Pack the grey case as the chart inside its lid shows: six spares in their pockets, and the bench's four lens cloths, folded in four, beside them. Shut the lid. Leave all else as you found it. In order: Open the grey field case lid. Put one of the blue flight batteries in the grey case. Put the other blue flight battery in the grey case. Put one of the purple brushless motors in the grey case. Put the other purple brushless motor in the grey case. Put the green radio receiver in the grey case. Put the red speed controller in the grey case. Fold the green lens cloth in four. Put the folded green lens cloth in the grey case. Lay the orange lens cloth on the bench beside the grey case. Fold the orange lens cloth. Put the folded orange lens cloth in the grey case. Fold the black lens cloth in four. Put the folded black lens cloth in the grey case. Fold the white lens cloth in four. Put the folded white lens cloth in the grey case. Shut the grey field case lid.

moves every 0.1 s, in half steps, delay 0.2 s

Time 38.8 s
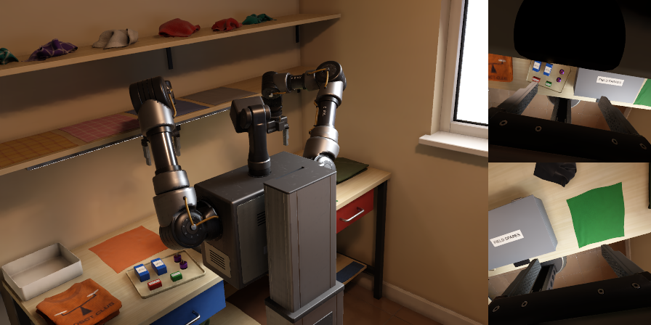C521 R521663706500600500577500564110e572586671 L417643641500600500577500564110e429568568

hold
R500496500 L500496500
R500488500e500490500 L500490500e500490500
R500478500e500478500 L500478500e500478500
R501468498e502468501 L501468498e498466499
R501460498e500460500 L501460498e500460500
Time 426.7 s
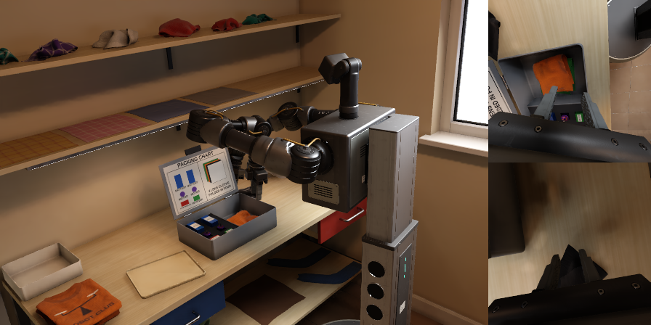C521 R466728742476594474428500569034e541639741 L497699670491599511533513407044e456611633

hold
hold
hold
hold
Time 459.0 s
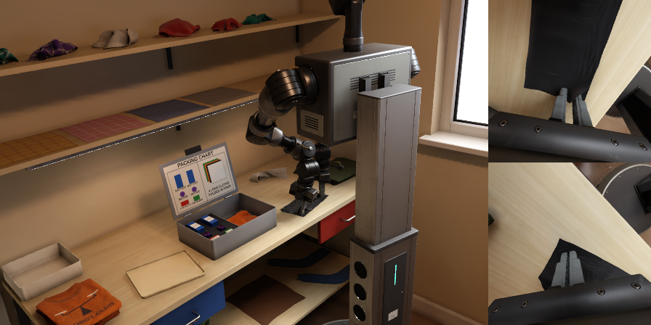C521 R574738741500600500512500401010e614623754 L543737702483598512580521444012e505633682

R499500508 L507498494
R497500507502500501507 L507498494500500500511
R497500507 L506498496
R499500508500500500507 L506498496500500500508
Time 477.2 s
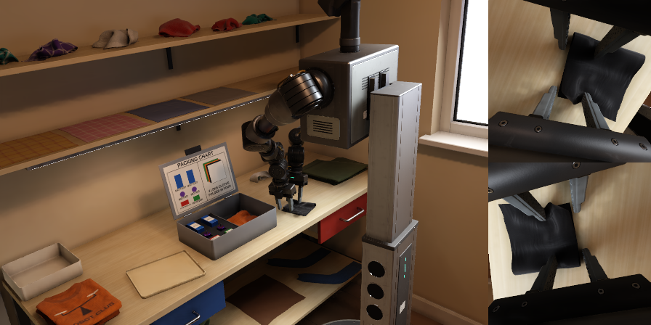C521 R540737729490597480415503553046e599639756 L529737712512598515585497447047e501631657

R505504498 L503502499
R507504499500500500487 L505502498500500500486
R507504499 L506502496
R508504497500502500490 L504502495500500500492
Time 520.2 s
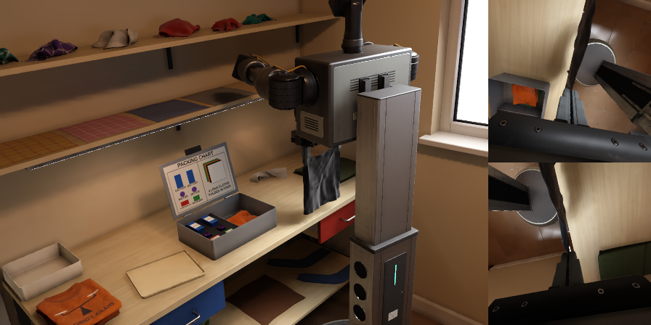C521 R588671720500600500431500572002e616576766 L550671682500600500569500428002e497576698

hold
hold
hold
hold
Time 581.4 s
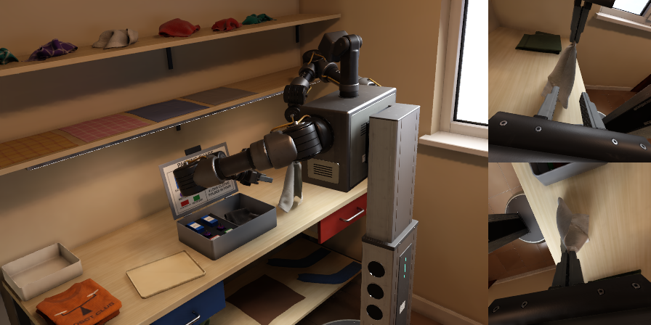C521 R543682716500600500437500577002e570586763 L512690693576544547552500415038e446644599

R500452500e498454499 Le508476506
R501454498e498456499 Le508476506
R501454498e498454499 Le508476506
R500454500e498454499 Le510476507
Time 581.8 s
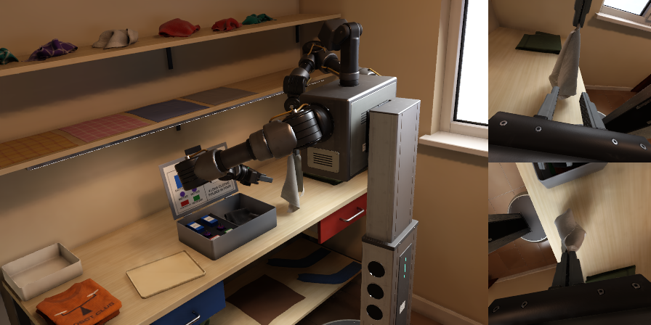C521 R543672716500600500437500577002e570577763 L512690693576544547553500415038e448639600

R500454500e498456499 Le510476507
R500458500e498458499 Le510478507
R502460501e498460499 Le510478507
R500460500e498460499 Le510480507
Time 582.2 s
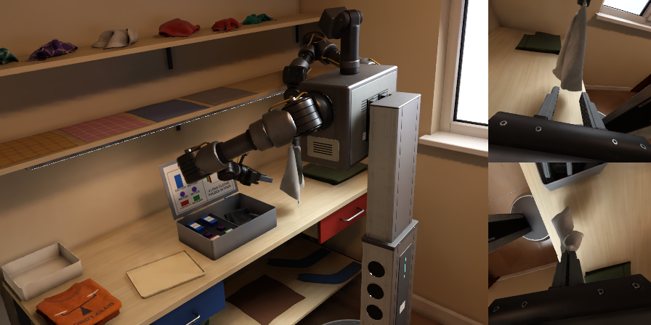C521 R543663716500600500437500577002e570567763 L512690693576544547552500415038e450634602

R500464500e498464499 Le508482506
R500468500e498468499 Le508482506
R500470500e500472500 Le507484505
R500474500e500476500 L500498500e507486505
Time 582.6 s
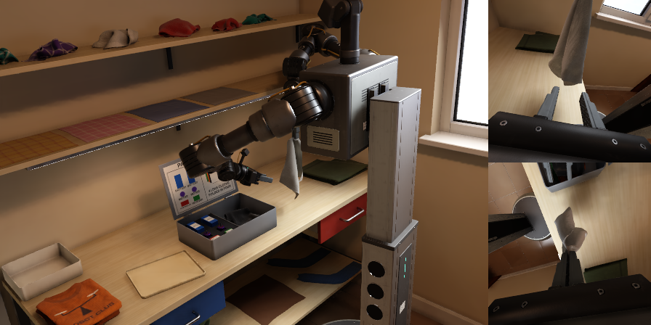C521 R543655716500600500437500577002e570559763 L512690693576544547552500415038e453630603

R502478501e498480499 Le505488504
R500482500e499482497
R500488500e499488497
R500490500e501492498
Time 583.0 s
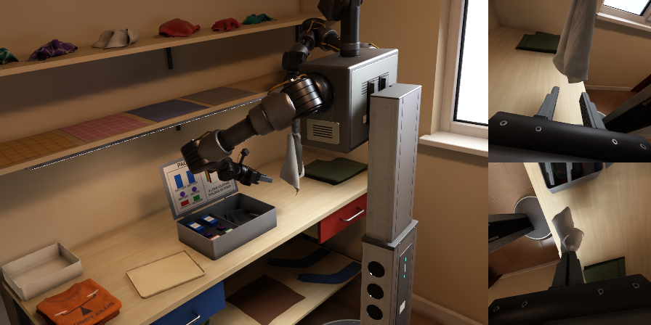C521 R543649716500600500437500577002e570554763 L512690693576544547553500415038e454627604

hold
hold
hold
hold
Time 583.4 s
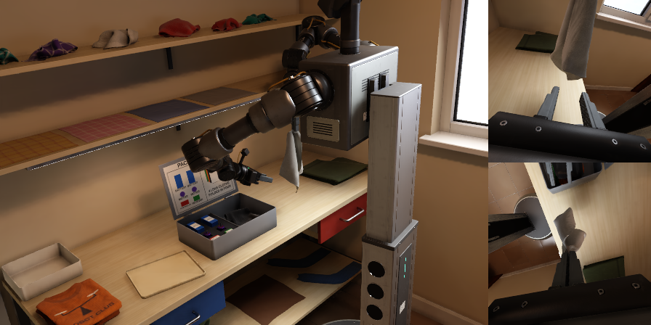C521 R543647716500600500437500577002e570552763 L512690693576544547553500415038e455626605

hold
hold
hold
hold
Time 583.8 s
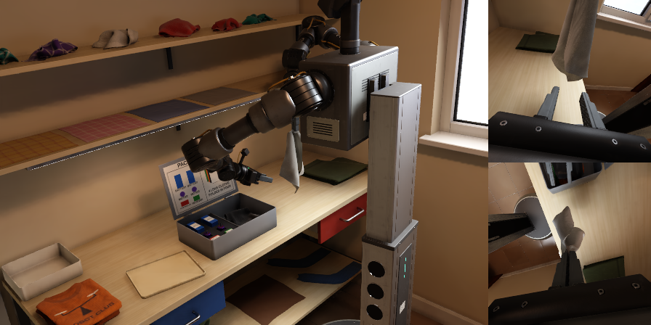C521 R543647716500600500437500577002e570552763 L512690693576544547553500415038e455626604

hold
hold
hold
hold
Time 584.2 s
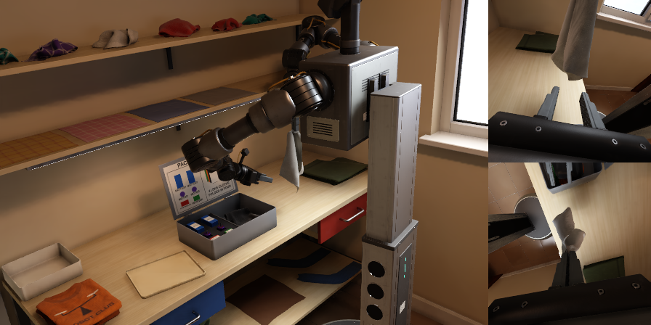C521 R543647716500600500437500577002e570552763 L512690693576544547553500415038e455626604

hold
hold
hold
hold
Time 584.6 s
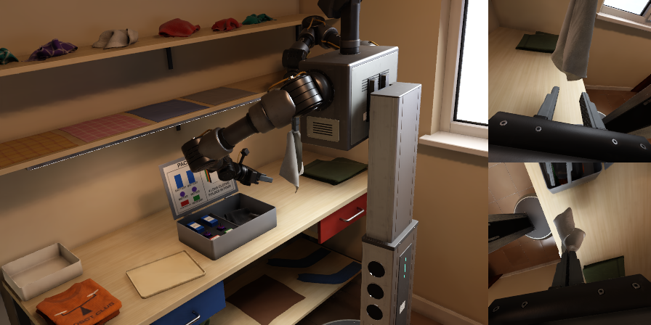C521 R543647716500600500437500577002e570552763 L512690693576544547553500415038e455626604

hold
hold
hold
hold
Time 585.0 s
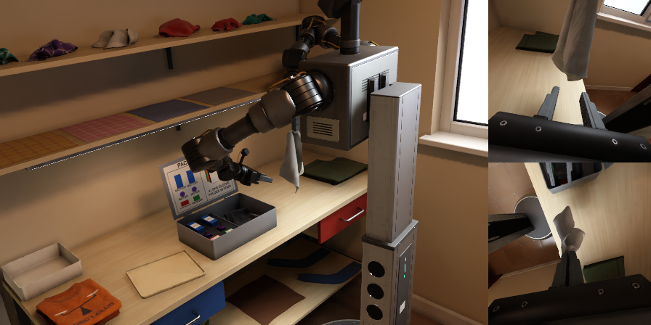C521 R543647716500600500437500577002e570552763 L512690693576544547553500415038e455626604

hold
hold
hold
hold
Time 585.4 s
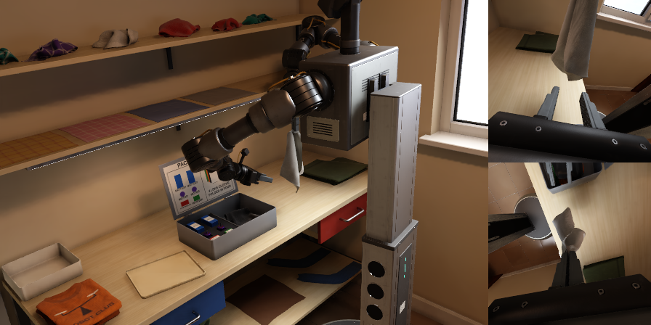C521 R543647716500600500437500577002e570552763 L512690693576544547553500415038e455626604

hold
hold
hold
R500500500500484500500 L504498500501500498496
R498500499500468500500 L506498501
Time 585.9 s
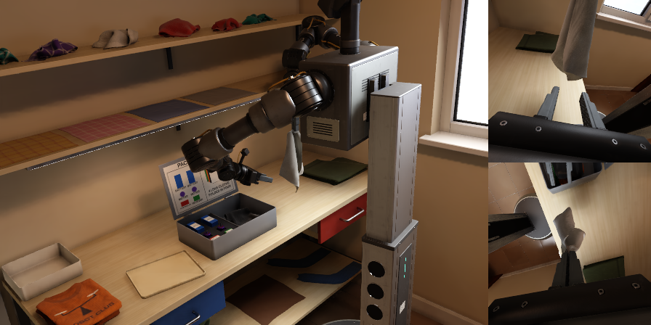C521 R543647716500600500437500577002e570552763 L512690693576544547553500415038e455626604

R498500499500462500500 L507498503
R497500501500462500500 L507498503
R497500501500460500500 L507498503503500499500
R497500501500462500500 L507498503
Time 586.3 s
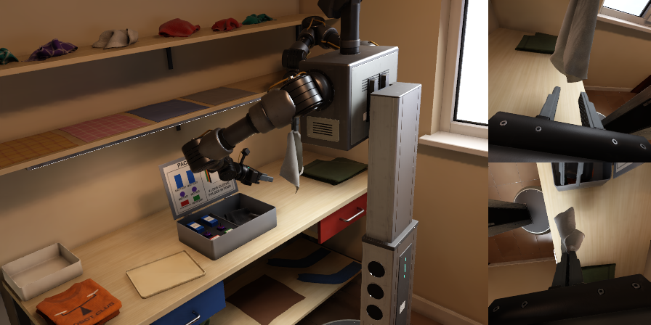C521 R542647716500600500422501562002e570552763 L513690694577544547553500415034e455626605

R498500499502462501500 L507498503
R498500499502462501500 L508496501
R498498499500462500500 L508496501501500498500
R497498501500462500500 L507498503
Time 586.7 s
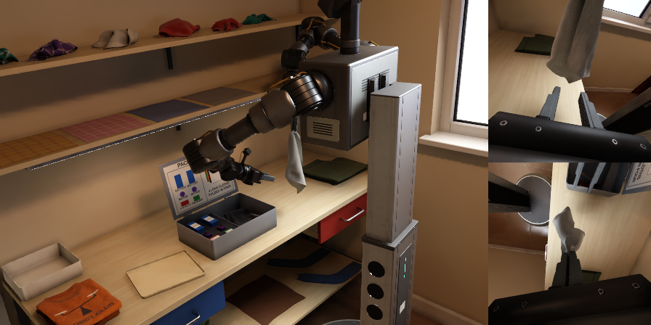C521 R542647716500600500407500538002e570553763 L514690694577543548553501415034e455627605

R497500501500462500500e500494500 L507498503
R497500501500462500500 L507498503501500498500
R498500499500462500500 L506498502
R498500499500462500500 L506498501
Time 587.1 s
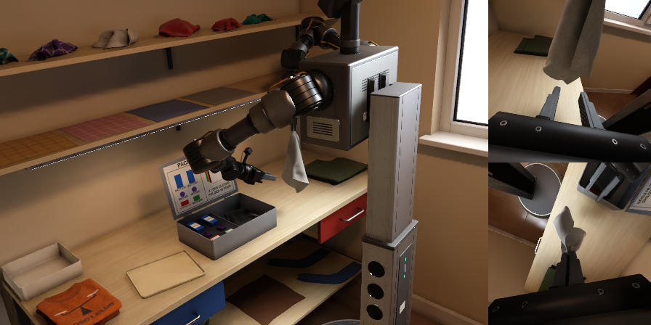C521 R541647716500600500401500511002e569553763 L516689695577542548553500415034e456628605

R496500498500462500500 L508498501
R497500501500462500500 L507498503501500498500
R497500501500460500500 L507498503
R497500501499462502500 L507498503
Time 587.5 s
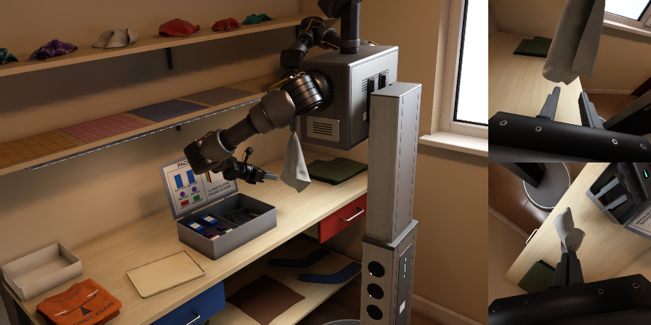C521 R541647716500600500401500483002e569553763 L517689695578541548553500415034e456628605

R498500499499462502500 L508498501
R498498499500462500500 L508498501501500498500
R498498499500462500500e499496497 L507498503
R496500500500462500500 L507498503
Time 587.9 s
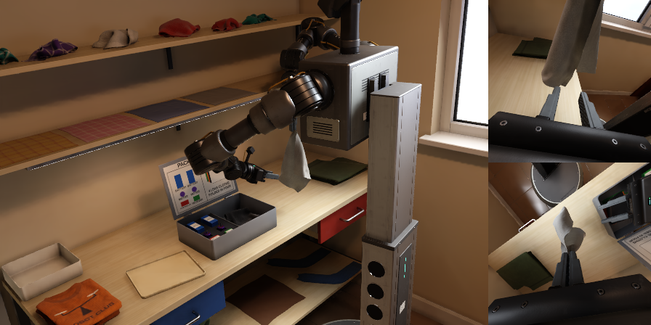C521 R540647716499600500410500456002e569553763 L519688696578540548553500415034e457629606

R497500501500462500500 L506498502
R497500501500462500500 L508498501501500498500
R498500499500462500500 L507498503
R498500499500462500500 L507498503
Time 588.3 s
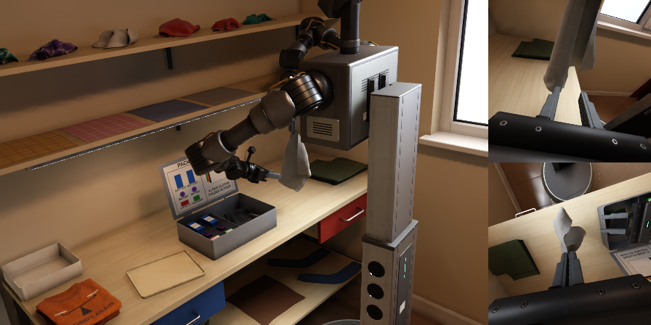C521 R540647716500600500426500433002e569553763 L520688697578539548553500415034e457629606

R498500499500462500500e499494497 L506498502503500499500
R497500501500462500500 L508498501
R497498501500462500500 L508498501
R498498499500464500500 L507498503
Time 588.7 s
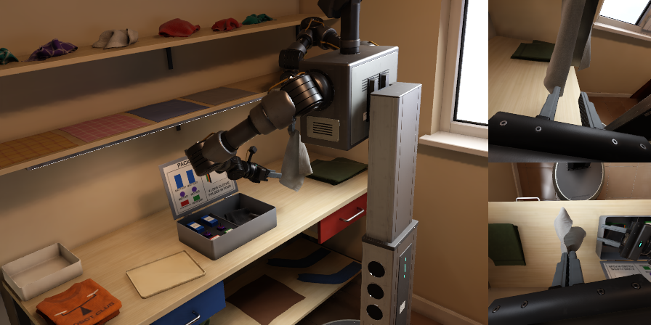C521 R539647716500600500447500415002e569553763 L522688697579538549553500415034e458630607

R498500499500478500500
hold
R500500500
hold
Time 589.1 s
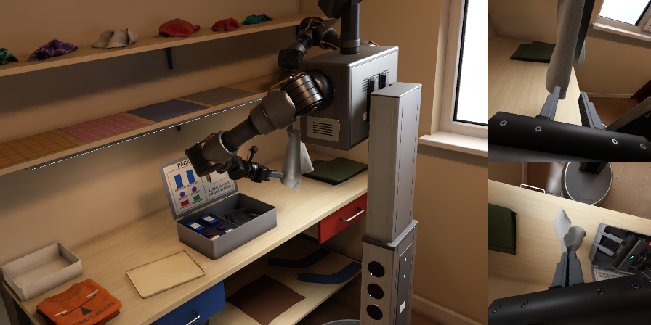C521 R539647716500600500465500406002e569553762 L523687698579538549553501415034e458631607

hold
hold
hold
R502500501
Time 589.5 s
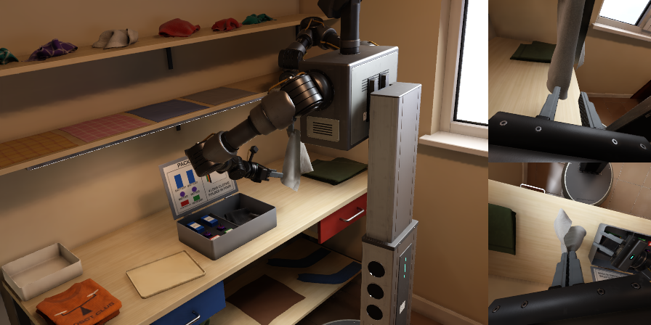C521 R539647716500600500465500406002e569553763 L523688698579538549553500415034e458631607

hold
R502500501
hold
hold
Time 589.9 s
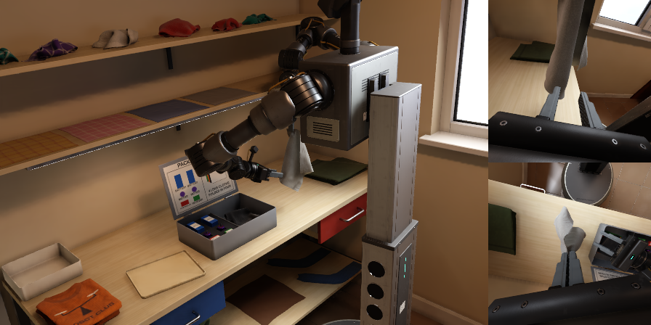C521 R539647716500600500465500406002e569553763 L523688698579538549553500415034e458631607

hold
hold
hold
hold
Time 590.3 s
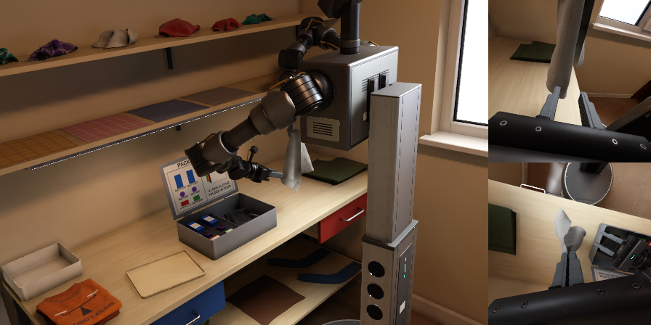C521 R539647716500600500465500406002e569553763 L523688698579538549553500415034e458631607

hold
hold
hold
hold
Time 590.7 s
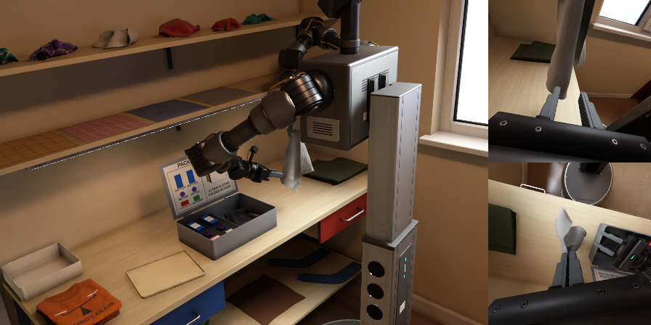C521 R539647716500600500465500406002e569553763 L523688698579538549553500415034e458631607

hold
hold
hold
hold
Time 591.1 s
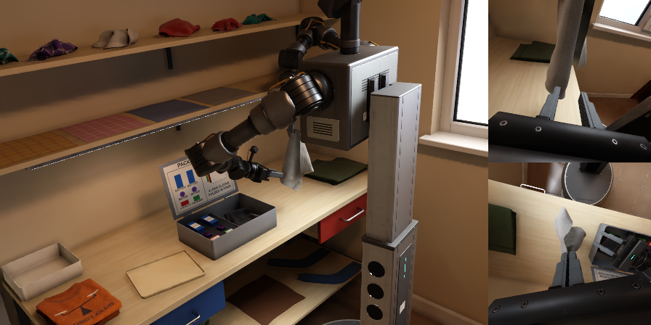C521 R539647716500600500465500406002e569553763 L523688698579538549553500415034e458631607

hold
hold
hold
hold
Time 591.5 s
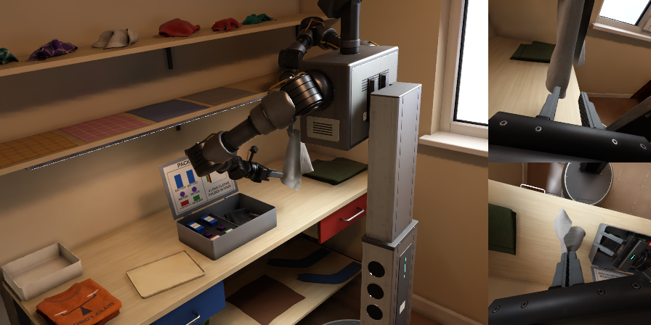C521 R539647716500600500465500406002e569553763 L523688698579538549553500415034e458631607

hold
hold
hold
hold
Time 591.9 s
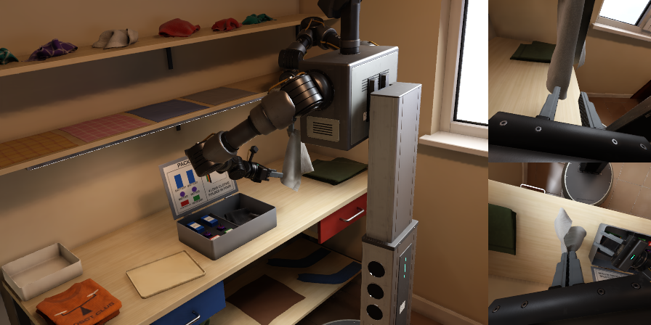C521 R539647716500600500465500406002e569553763 L523688698579538549553500415034e458631607

hold
hold
hold
hold
hold
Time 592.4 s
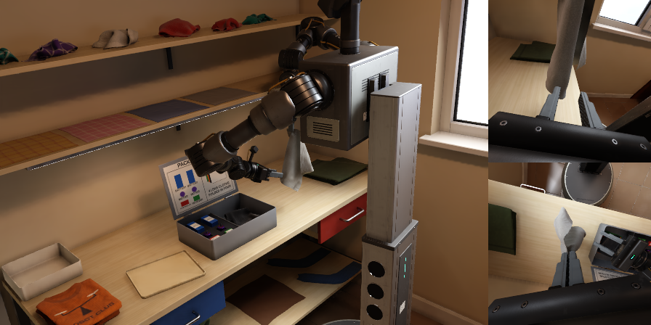C521 R539647716500600500465500406002e569553763 L523688698579538549553500415034e458631607

hold
L518494493502496496490
L539488486505490493500
L546488485506488492500
L541490491506488492500
L539492499506488492500
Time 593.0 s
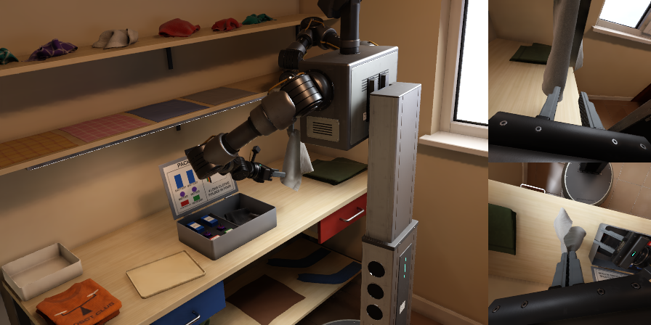C521 R539647717500600500465500406002e569553763 L526686696578535552555500417029e459633604

L534496508505488493500
L532500518505488493500
L529502523505490493500
L530506526505492493500e524524515
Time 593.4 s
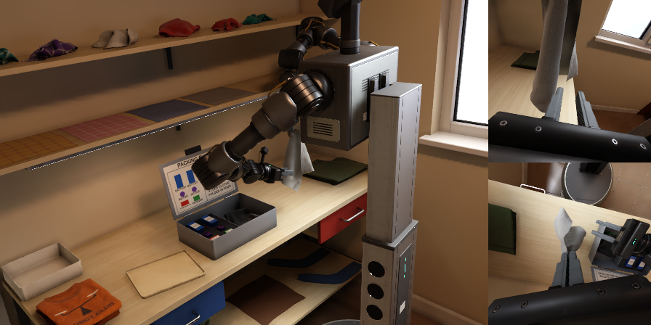C521 R539647716500600500465500406002e569553763 L535685696575529560562500422024e463640599

L529508528505492493500
L531512529504494495500
L531510529503494497500
L529510528
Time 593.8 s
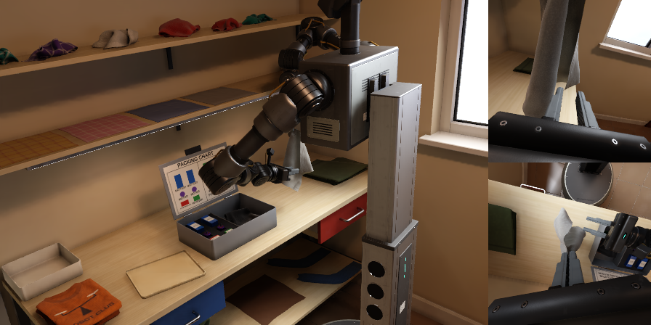C521 R539647716500600500465500406002e569553763 L541686701572523565567500426024e468645601

L530508526
L529508528
L528508525
L517506516500500500500
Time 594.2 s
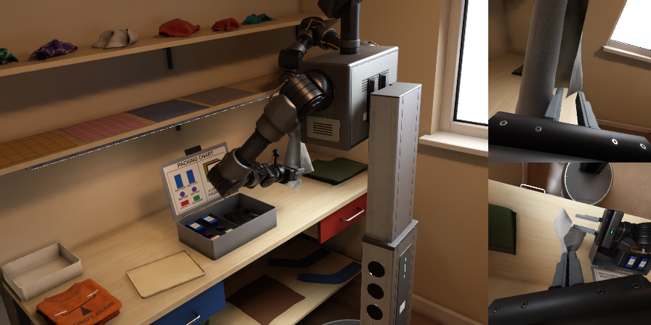C521 R539647716500600500465500406002e569553763 L547688707571521567569500428024e474650606

hold
hold
L498500499500500500493
L500500500
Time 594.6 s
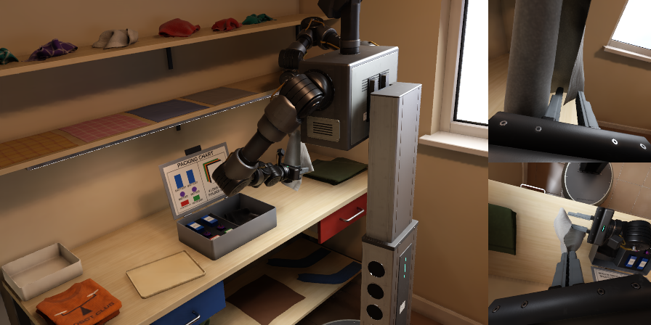C521 R539647716500600500465500406002e569553763 L551689711571521567569500427024e477651610

L500498500500500500492
hold
L500500500
hold
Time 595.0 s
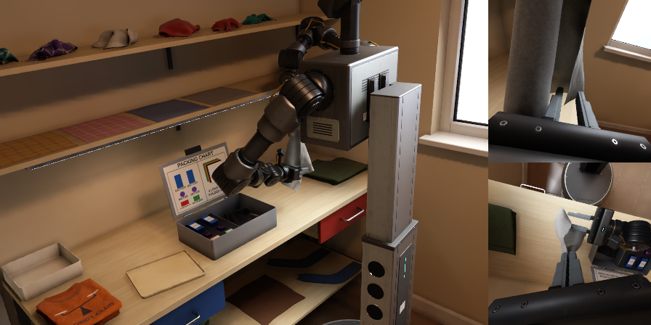C521 R539647716500600500465500406002e569553763 L551689711571521567569500427024e477651610

hold
hold
L500500500500500500494
hold
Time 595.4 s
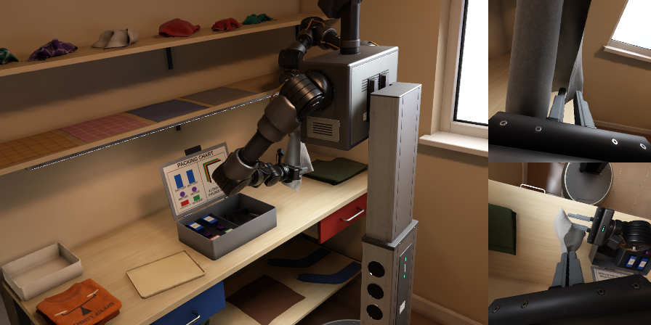C521 R539647716500600500465500406002e569553763 L551689711571521567569500427016e477651610

hold
hold
L500500500500500500495
L500500500500500500495
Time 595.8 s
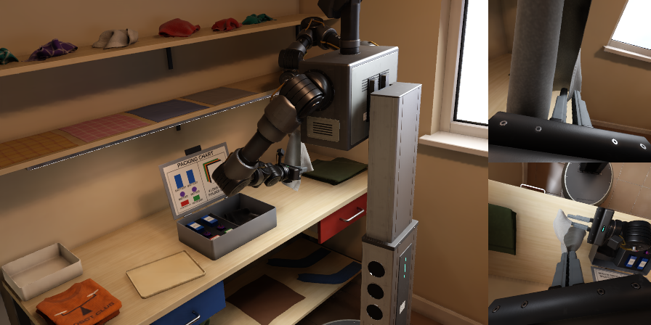C521 R539647716500600500465500406002e569553763 L551689711571521567569500427010e477651610

hold
hold
hold
hold
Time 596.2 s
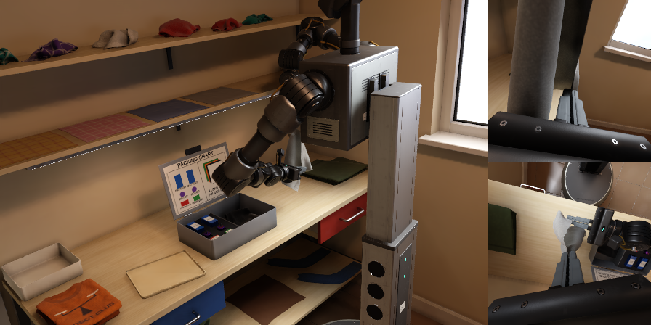C521 R539647716500600500465500406002e569553763 L551689711571521567569500427002e477651610

hold
hold
hold
hold
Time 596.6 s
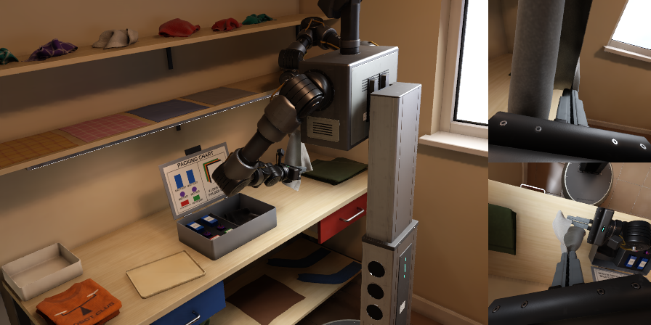C521 R539647716500600500465500406002e569553763 L551689711571521567569500427002e477651610

hold
hold
hold
hold
